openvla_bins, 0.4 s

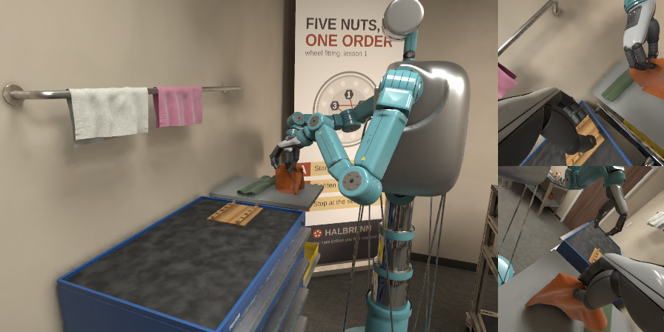R 191 5 1458, 1 97 25, -39 23 -89, 0, tips 15 45 122, 20 58 124, 4 57 123. L 130 5 1226, -17 92 35, 83 32 -45, 36, tips 15 -21 124, 21 -72 125, 4 -72 125. Base. Camera 1439, -1 -97 -24

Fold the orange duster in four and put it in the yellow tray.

128 108 123 128 128 128 0 128 128 128 128 128 128 128 128 128 128 128 128 128 128 128 96 128 128 128 128 128 128 128 128 128 128 128 128
